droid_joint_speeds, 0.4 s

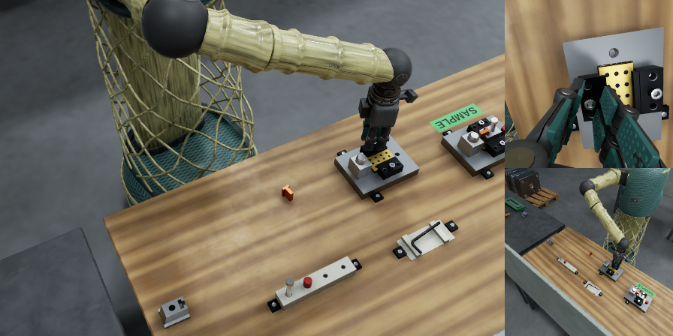R joints 97 12 62 87 -81 -64 -164, 762 104 68, 1 1 -100, 81 -58 0, 22. Torso joints 763. Base. Camera 1290 -682 1123, -48 38 -79, 62 79 0

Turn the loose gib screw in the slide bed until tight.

[0.03, -0.02, -0.05, 0.01, 0.03, 0.04, 0.76, 1.00, 0.001, 0.000, 0.000, 0.000]
